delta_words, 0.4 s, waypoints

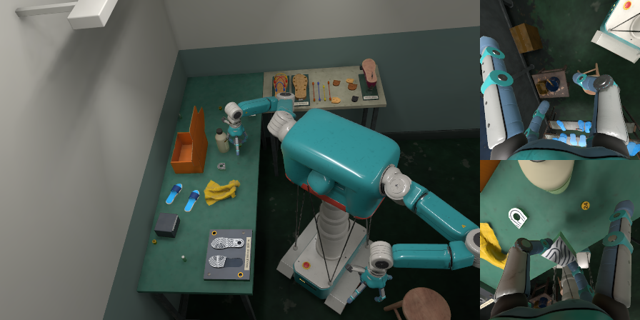R -223 1473 1329, -6 100 -3, 100 6 3, 34, tips 0 -23 122, 92 0 112, 0 24 122, -101 0 104. L 268 1411 501, -9 98 -17, -49 10 87, 56, tips 0 35 123, 96 0 109, 0 -35 123, -93 0 111. Base. Camera 1598, -11 77 63, 99 14 0

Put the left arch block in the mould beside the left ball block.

R left 66 up 14 near 123 tipaway 1 ccw 17 tipleft 1 close 14t500522489i502500499m500471483r500500500 L right 0 tipaway 0 close 1i500500501m500500500r496500496 B500500500
